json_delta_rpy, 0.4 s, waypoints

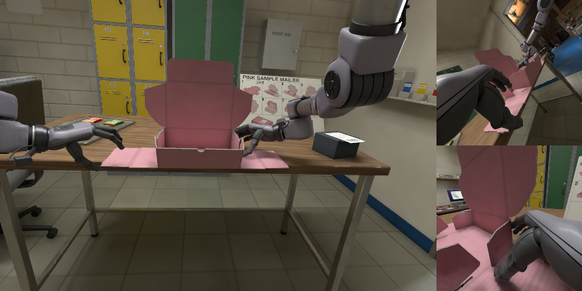R 487 -147 831, -9 73 -67, 87 38 30, 86, tips 15 -2 123, 25 100 125, 5 100 125, -16 100 121, -39 97 106. L 329 245 848, 38 -54 -75, -36 66 -66, 68, tips 15 -5 124, 24 -88 125, 5 -89 125, -15 -89 121, -36 -85 110. Base. Camera -268 18 1097, 94 -12 -33, -10 -99 6

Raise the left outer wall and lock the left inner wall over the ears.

{"right": {"position": {"x": -6.7, "y": -0.9, "z": -9.1}, "rotation": {"roll": 0.0, "pitch": -1.0, "yaw": 0.1}, "grip": 1.00, "thumb": {"thumb_x": -14.4, "thumb_y": -13.2, "thumb_z": -4.6}, "index": {"index_x": 0.1, "index_y": -2.4, "index_z": 0.7}, "middle": {"middle_x": 0.0, "middle_y": -0.2, "middle_z": 0.5}, "ring": {"ring_x": -0.3, "ring_y": -0.2, "ring_z": 0.0}, "little": {"little_x": -0.4, "little_y": -0.1, "little_z": 0.0}}, "left": {"position": {"x": 15.6, "y": -6.5, "z": -32.6}, "rotation": {"roll": -12.5, "pitch": -3.3, "yaw": 10.8}, "thumb": {"thumb_x": 0.1, "thumb_y": 0.3, "thumb_z": -0.1}, "index": {"index_x": 0.1, "index_y": -0.1, "index_z": 0.0}, "middle": {"middle_x": 0.0, "middle_y": 0.6, "middle_z": 0.0}, "ring": {"ring_x": 0.2, "ring_y": -0.7, "ring_z": 0.0}, "little": {"little_x": -0.6, "little_y": -3.6, "little_z": -1.4}}, "base": {"forward": -0.1, "left": 0.1, "turn_left": 0.0}}
